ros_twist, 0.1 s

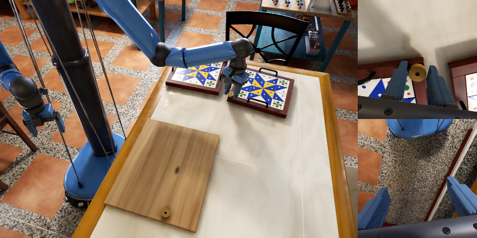R 312 -68 1022, 0 0 -100, 0 100 0, 94. L 297 698 1066, -1 0 -100, -82 -57 1, 33. Base. Camera 1035 302 1793, -65 14 -74, 21 98 1

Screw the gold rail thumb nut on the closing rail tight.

right_twist: {linear: {x: 0.000, y: 0.000, z: 0.000}, angular: {x: 0.00, y: 0.00, z: 0.00}}
right_gripper: {position: 0.094}
left_twist: {linear: {x: 0.002, y: 0.001, z: 0.006}, angular: {x: 0.00, y: 0.00, z: 0.02}}
left_gripper: {position: 0.033}
cmd_vel: {linear: {x: 0.000, y: 0.000}, angular: {z: 0.00}}
